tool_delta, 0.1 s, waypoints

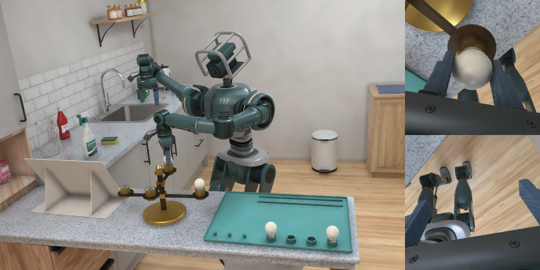R -311 483 2051, 0 100 0, -69 0 72, 110. L -223 706 1788, 0 100 0, -26 0 97, 44. Base. Camera 920, -3 32 95, 100 9 0

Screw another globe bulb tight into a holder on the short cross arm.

R500499500 L500499499500501582496 B500500500
